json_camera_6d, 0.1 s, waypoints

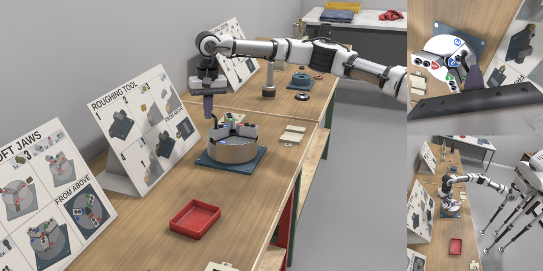R 14 -67 1355, 1 90 43, -98 8 -16, 0. Base. Camera 688, -1 -90 -43
{"arm": {"position": [0.014, -0.067, 1.355], "rotation": [0.179, 0.422, -0.889, -0.984, 0.083, -0.158], "gripper": 0.000}, "base": [0.000, 0.000, 0.000]}

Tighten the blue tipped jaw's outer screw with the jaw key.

{"arm": {"position": [0.074, -0.064, 1.347], "rotation": [0.291, 0.413, -0.863, -0.957, 0.128, -0.262], "gripper": 0.000}, "base": [-0.001, 0.000, 0.000]}
